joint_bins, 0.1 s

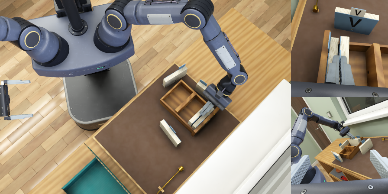R joints 47 16 11 117 52 90 62, 350 -205 355, 15 99 -7, 90 -16 -40, 110. L joints 45 46 -4 72 35 66 53, 492 453 122, 35 -60 -72, -86 -50 0, 2. Torso joints 539. Base. Camera 793 122 1369, -32 8 -94, 24 97 0

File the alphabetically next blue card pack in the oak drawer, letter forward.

128 128 128 128 128 128 128 255 128 129 128 127 128 128 128 0 128 128 128 128
